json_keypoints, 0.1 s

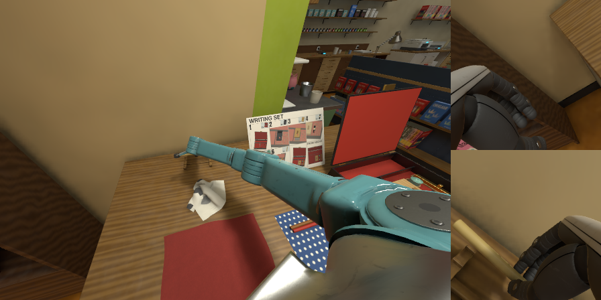R 733 -283 852, 23 -12 -97, 87 -42 26, 8, tips 16 35 123, 21 58 125, 4 58 125. L 415 360 1005, 1 0 -100, -99 13 -1, 23, tips 15 -28 124, 21 -66 125, 4 -66 125. Base. Head -36 39. Camera 137 -50 1376, 63 -45 -63, -58 -81 0
{"right": {"points": [705.3, -268.9, 968.2, 721.3, -277.4, 848.8, 745.2, -289.1, 856.0], "thumb": [15.7, 35.4, 123.5], "index": [20.6, 58.1, 124.8], "middle": [3.6, 57.7, 124.8]}, "left": {"points": [414.3, 359.4, 1125.4, 393.9, 362.2, 1005.3, 436.5, 356.8, 1005.6], "thumb": [14.6, -27.7, 124.1], "index": [21.5, -65.6, 125.0], "middle": [3.9, -65.7, 125.3]}, "base": [0.0, 0.0, 0.000], "head": [-0.620, 0.680]}

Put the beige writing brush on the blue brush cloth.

{"right": {"points": [704.7, -268.3, 975.2, 723.7, -278.4, 856.8, 741.1, -286.9, 862.0], "thumb": [16.6, 44.7, 120.4], "index": [21.1, 52.3, 122.6], "middle": [3.9, 54.5, 123.4]}, "left": {"points": [414.3, 359.4, 1125.2, 393.9, 362.2, 1005.1, 436.5, 356.7, 1005.4], "thumb": [14.4, -27.7, 124.3], "index": [21.5, -65.7, 124.9], "middle": [3.1, -65.8, 124.7]}, "base": [-0.1, -0.2, 0.000], "head": [-0.617, 0.681]}
